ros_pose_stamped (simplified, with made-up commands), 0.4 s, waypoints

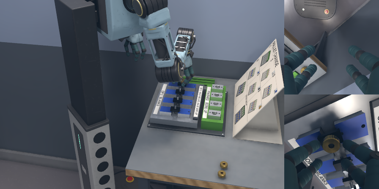R 336 -71 47, -12 -6 -99, 40 -92 1, 34, tips 18 -25 131, 19 25 131, -19 24 131, -19 -24 131. L 243 182 104, 0 0 -100, -8 100 0, 52, tips 19 34 131, 19 -34 131, -19 -34 131, -19 34 131. Base. Camera -548 -1219 922, 42 72 -55, 85 -52 -3
right_pose: {position: {x: 0.3364, y: -0.0710, z: 0.0475}, orientation: {x: 0.976, y: 0.204, z: -0.067, w: 0.017}}
right_gripper: {position: 0.0343}
right_thumb: {thumb_x: 0.0185, thumb_y: -0.0252, thumb_z: 0.1307}
right_index: {index_x: 0.0186, index_y: 0.0253, index_z: 0.1312}
right_middle: {middle_x: -0.0186, middle_y: 0.0241, middle_z: 0.1309}
right_ring: {ring_x: -0.0186, ring_y: -0.0242, ring_z: 0.1309}
left_pose: {position: {x: 0.2426, y: 0.1821, z: 0.1039}, orientation: {x: 0.038, y: -0.999, z: 0.000, w: 0.001}}
left_gripper: {position: 0.0516}
left_thumb: {thumb_x: 0.0187, thumb_y: 0.0339, thumb_z: 0.1314}
left_index: {index_x: 0.0186, index_y: -0.0340, index_z: 0.1310}
left_middle: {middle_x: -0.0186, middle_y: -0.0338, middle_z: 0.1311}
left_ring: {ring_x: -0.0186, ring_y: 0.0337, ring_z: 0.1310}
base: {forward: 0.0000, left: 0.0000, turn_left: 0.000}

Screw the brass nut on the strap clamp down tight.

right_pose: {position: {x: 0.3365, y: -0.0712, z: 0.0474}, orientation: {x: 0.974, y: 0.218, z: -0.068, w: 0.016}}
right_gripper: {position: 0.0319}
right_thumb: {thumb_x: 0.0185, thumb_y: -0.0231, thumb_z: 0.1307}
right_index: {index_x: 0.0186, index_y: 0.0228, index_z: 0.1312}
right_middle: {middle_x: -0.0186, middle_y: 0.0224, middle_z: 0.1309}
right_ring: {ring_x: -0.0186, ring_y: -0.0221, ring_z: 0.1309}
left_pose: {position: {x: 0.2424, y: 0.1822, z: 0.1040}, orientation: {x: 0.038, y: -0.999, z: -0.001, w: 0.001}}
left_gripper: {position: 0.0515}
left_index: {index_x: 0.0186, index_y: -0.0338, index_z: 0.1310}
left_middle: {middle_x: -0.0186, middle_y: -0.0341, middle_z: 0.1312}
left_ring: {ring_x: -0.0186, ring_y: 0.0340, ring_z: 0.1310}
